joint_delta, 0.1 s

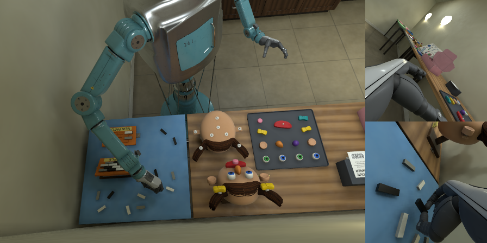R joints 10 68 -35 79 68 -17 -36, 437 -537 29, 21 -37 -90, 85 52 -1, 2, tips 18 34 106, 19 58 108, 7 45 64. L joints -36 41 -6 83 38 47 92, 302 410 78, 77 -63 0, -63 -77 2, 96, tips 15 12 123, 21 -106 124, 4 -106 125. Torso joints 436. Base. Camera 648 -445 1114, -33 20 -92, 63 77 -6

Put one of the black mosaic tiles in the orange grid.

R341484670608242443758498t501506497i501495497m500500499 L503499498496499501501500 T501 B500500500
